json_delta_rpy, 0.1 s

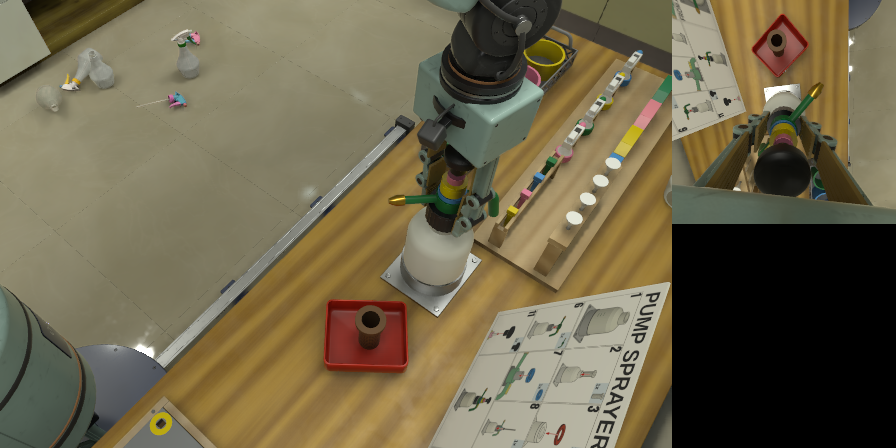R 631 -500 954, 0 -1 -100, 28 96 -1, 57. Base. Camera 176 -671 1597, 42 36 -83, 62 -78 -2

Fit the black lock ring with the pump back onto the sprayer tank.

{"arm": {"rotation": {"roll": 0.4, "pitch": -0.1, "yaw": -0.8}, "grip": 0.42}}
